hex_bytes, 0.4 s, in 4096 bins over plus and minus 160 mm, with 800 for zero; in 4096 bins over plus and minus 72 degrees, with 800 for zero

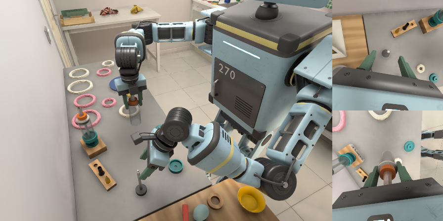R -136 499 623, -1 100 0, 91 0 41, 48. L -73 533 349, -49 87 -3, -6 0 100, 63. Base. Camera 699, 0 65 76, 100 0 0

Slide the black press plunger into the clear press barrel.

8008008008008008009DC80981599F800800800AD5800800800
